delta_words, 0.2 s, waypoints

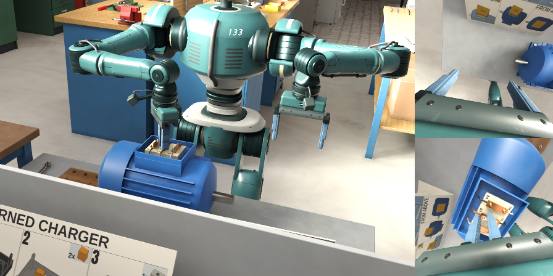R -91 593 1172, 0 100 0, -36 0 93, 16. L 265 525 1101, -1 100 0, -95 -1 31, 110. Base. Camera 850, 2 44 90, 100 -5 0

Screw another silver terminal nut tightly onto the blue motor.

R right 0 ccw 29 L right 0 B500500500
